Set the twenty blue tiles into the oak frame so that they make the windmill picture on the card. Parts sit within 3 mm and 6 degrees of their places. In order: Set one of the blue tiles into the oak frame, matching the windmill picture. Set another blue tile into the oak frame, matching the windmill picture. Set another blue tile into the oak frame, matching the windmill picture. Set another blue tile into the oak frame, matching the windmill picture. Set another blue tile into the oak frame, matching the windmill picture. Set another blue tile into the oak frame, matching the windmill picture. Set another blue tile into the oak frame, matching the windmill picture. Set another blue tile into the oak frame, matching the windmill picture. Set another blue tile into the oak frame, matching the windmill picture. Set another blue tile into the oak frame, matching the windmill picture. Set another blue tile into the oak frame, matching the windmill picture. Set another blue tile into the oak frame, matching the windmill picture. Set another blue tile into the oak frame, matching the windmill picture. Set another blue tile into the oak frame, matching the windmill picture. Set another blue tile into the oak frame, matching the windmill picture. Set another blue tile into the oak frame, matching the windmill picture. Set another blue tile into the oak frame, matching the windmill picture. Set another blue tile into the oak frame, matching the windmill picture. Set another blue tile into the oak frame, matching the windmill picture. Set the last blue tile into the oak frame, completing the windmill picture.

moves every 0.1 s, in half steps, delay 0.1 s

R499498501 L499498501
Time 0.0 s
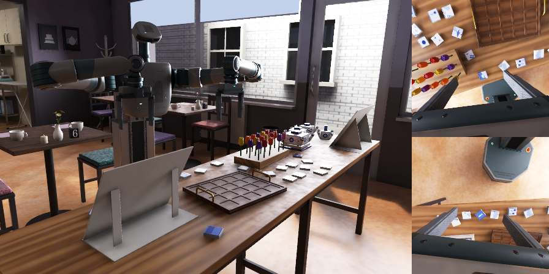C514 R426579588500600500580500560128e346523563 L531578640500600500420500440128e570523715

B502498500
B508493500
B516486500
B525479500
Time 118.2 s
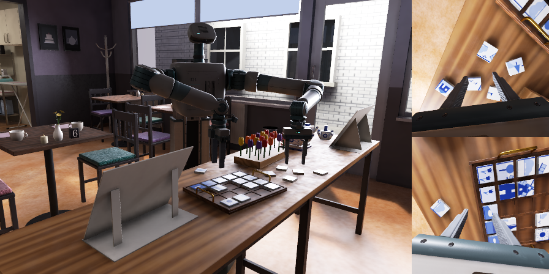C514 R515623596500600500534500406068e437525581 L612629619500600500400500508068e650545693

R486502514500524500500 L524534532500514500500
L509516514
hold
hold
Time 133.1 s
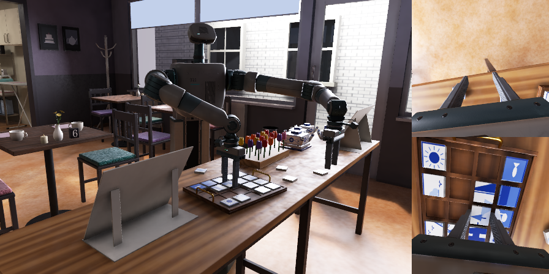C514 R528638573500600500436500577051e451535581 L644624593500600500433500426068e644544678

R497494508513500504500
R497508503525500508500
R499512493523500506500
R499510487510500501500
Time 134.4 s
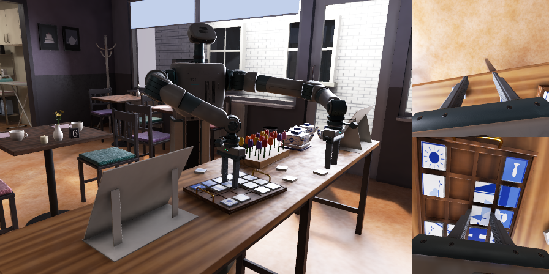C514 R528639573500600500436500577051e451535581 L644624593500600500433500426068e644544677

R497502500 L497496500
R497484503 L492488503
R497466503 L484482504
R499444501 L466480509
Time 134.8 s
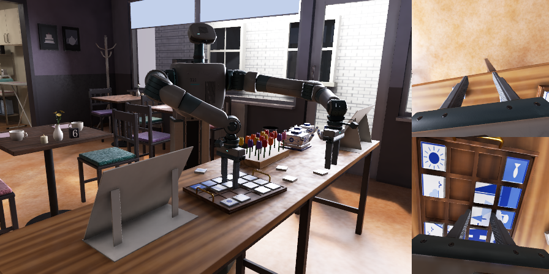C514 R528639572500600500436500577054e451535581 L644623593500600500433500426068e644544678

R493434499500496500500 L449484512
R462436487501482499500e463458497 L438492514
R426446472501466499514e429464495 L435500514e500500503
R385462454500444500500 L435506514e497504497
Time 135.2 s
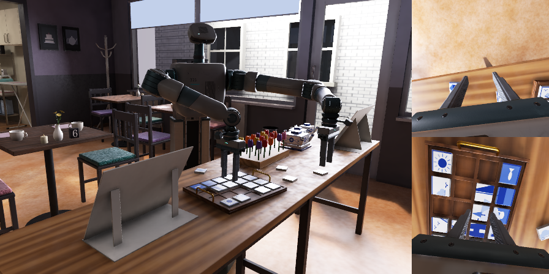C514 R526630572500600500434500575054e448529581 L637621594500600500433500426068e644543679

R361476447500428500500 L434508513e496500493
R348490443500418500500 L434514513
R347496441500416500500 L436516513
R347500441501414501500 L436516513
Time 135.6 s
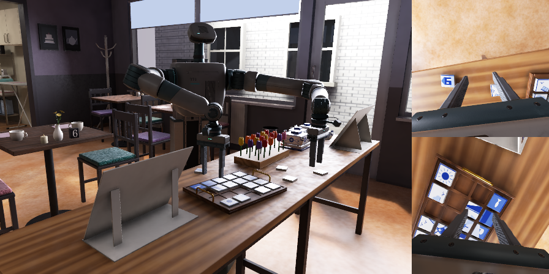C514 R506625564501600500411501546068e428525581 L627623596501600500433501426068e644543679

R347504441501414501500 L438518514
R347508441500414500500e393510526 L438520514
R346510440499414501500 L439524513
R346510440499414501500 L439526513
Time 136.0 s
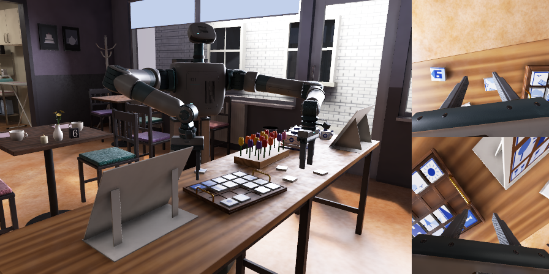C514 R480626553501600501400501497068e406527585 L616626599501600500433501426068e644545678

R348514440499414501500 L442530513
R348518443500414500500 L446532512499500501500
R350522441500414500500 L451536510
R350526441500414500500e442524530 L462534510
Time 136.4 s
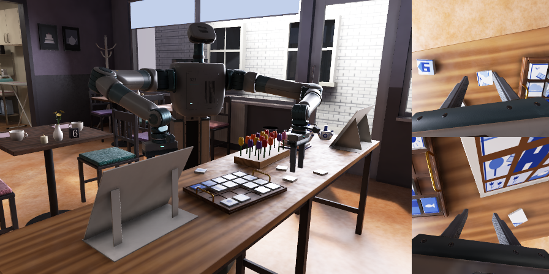C514 R454628543500600500414501449068e390529591 L606631600501600500433501426068e642549676

R355532444499416501500e455524523 L476530507
R384536455497428500500e472522514 L490518504
R416538471497442500500e486526509 Le496502493
R456526485499464501500
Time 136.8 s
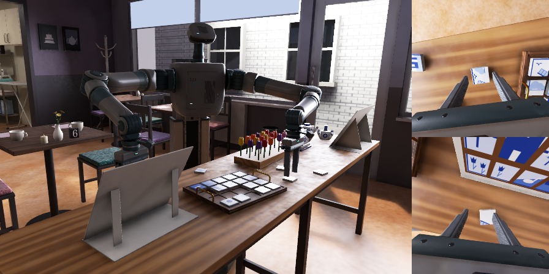C514 R430634534500600501447501415068e381533596 L601636601500600500433500426068e641552675

hold
hold
L500500503
hold
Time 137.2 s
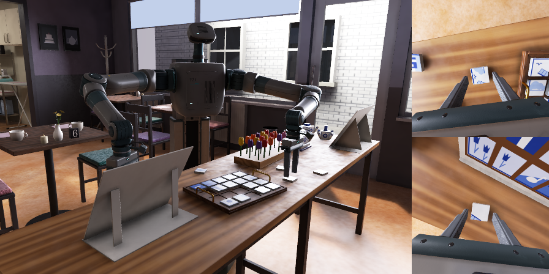C514 R424637531500600501461501408068e380535596 L601637601500600500433500426068e641551675

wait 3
R501496501 L503500503
hold
hold
R501498501 L501498501
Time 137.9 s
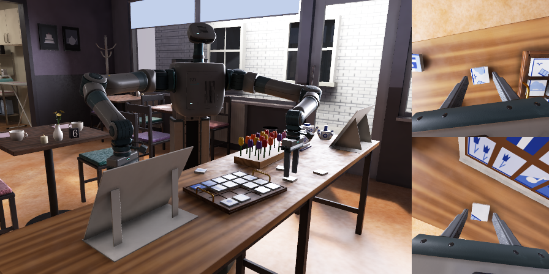C514 R424637531500600500461500408068e380535596 L601637601500600500433500426068e641551675

hold
hold
L500520503
L499538504
L499538504
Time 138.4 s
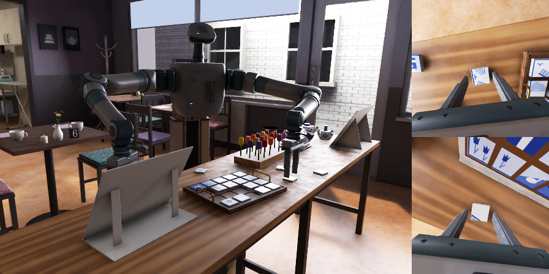C514 R424637531500600500461500408068e380535596 L601638601500600500433500426068e641552675

L500520503500498500474
hold
hold
hold
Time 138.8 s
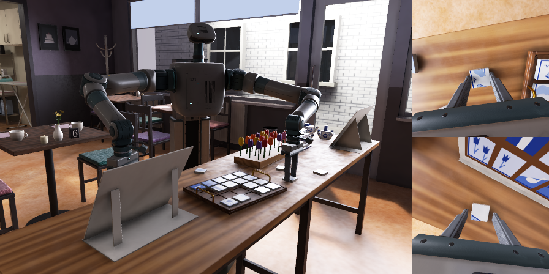C514 R424637531500600500461500408068e380535596 L601642602500600500433500425051e640554675

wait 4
L501494501
L501476501
L497454497500504500500
L482434482500520500500
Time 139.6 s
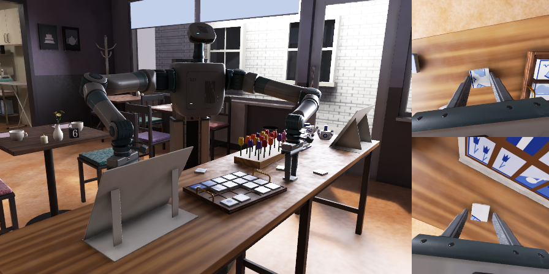C514 R424637531500600500461500408068e380535596 L601641602500600500433500425051e641554675

L462426462500540500500
L435432435500564500500e457466424
L415448413500580500500
L399466400500590500500
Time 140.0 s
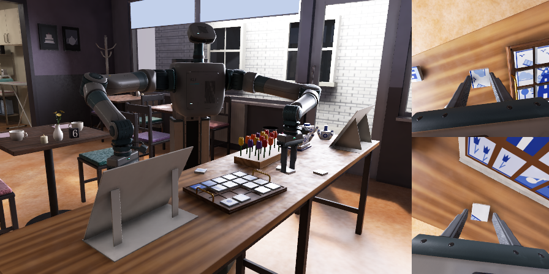C514 R424637531500600500461500408068e380535596 L594630594500600500417500444051e638549669

L396478394499594499500
L393488394499594499500
L395496393497594500500e385498394
L395504393497594500500
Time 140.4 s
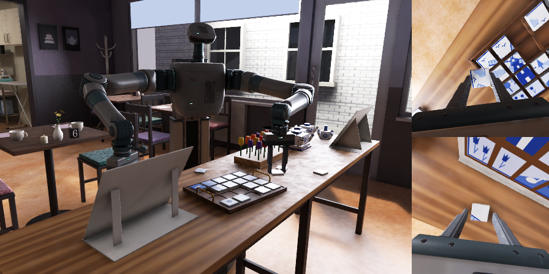C514 R424637531500600500461500408068e380535596 L577626576500600501400500496051e623547651

L396510394497596500500
L396520394497596500500
L402530400497592500500
L422536420496578499500
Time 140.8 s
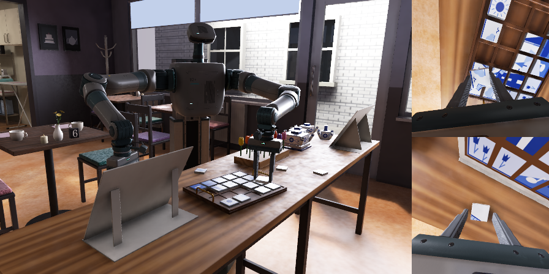C514 R424637531500600500461500408068e380535596 L559629558500600501413499550051e601548635

L447538445496562499500
L474528472496538499500
hold
hold
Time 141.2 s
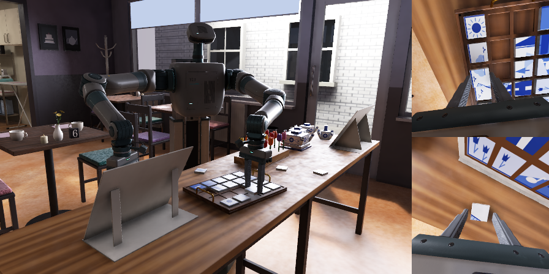C514 R424637531500600500461500408068e380535596 L550635549500600500435500576051e582552627

hold
hold
hold
R500518503 L499510504493500487500
R501536504 L494522503489500477500e480502494
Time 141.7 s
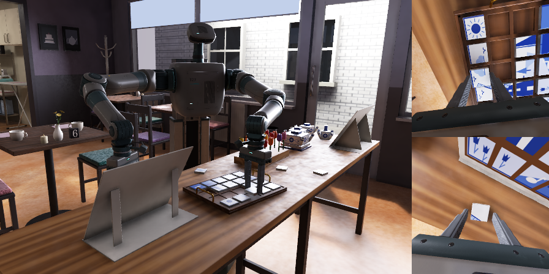C514 R424637531500600500461500408068e380535596 L550635548500600500435501576051e582552627

R501536504 L489522503489500477500e475502492
R501520501499500499474 L484514501496500490500e472502492
L487510501504500510500
L496514501510500524500
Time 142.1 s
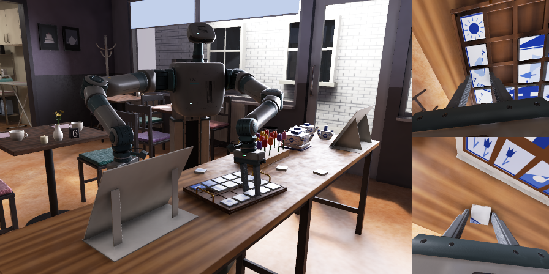C514 R424643531500600500461500408052e381538596 L548638549511599495436511576051e580552626

L496514501509500523500
L496512501504500513500
hold
hold
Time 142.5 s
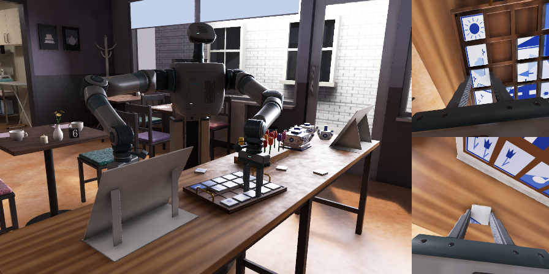C514 R425643531500600500461500408051e381538596 L548639549500600500436501576051e579554627

hold
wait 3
L497496503
L501486501
L504480501
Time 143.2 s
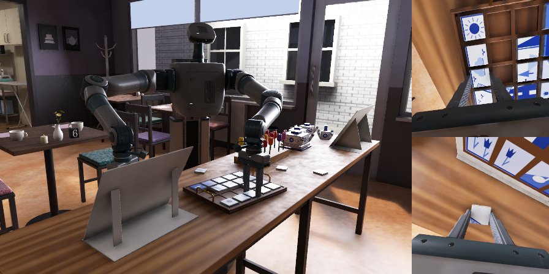C514 R424643531500600500461500408051e381538596 L548639549501600500436501576051e579554626

L506480503499500499500
L504492501491500489500
L500506506489500477500
L493512504
